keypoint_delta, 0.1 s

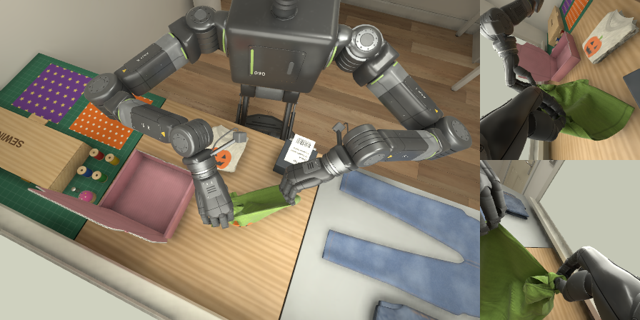R -41 575 79, 9 96 -25, 34 -26 -90, 0, tips 14 47 121, 17 60 126, 3 58 125, -13 51 122, -28 54 109. L 141 596 138, -8 91 -42, 100 5 -8, 0, tips 17 -49 120, 20 -60 125, 5 -54 124, -13 -54 123, -28 -55 110. Base. Camera 779, -1 93 37, 100 1 0

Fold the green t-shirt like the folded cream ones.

R501504492499500499499500499t505525486i503478491m501491495r500500500l500500500 L502501483503503507503502505t503477487i499520492m500506496r500502499l500500500 B500500500
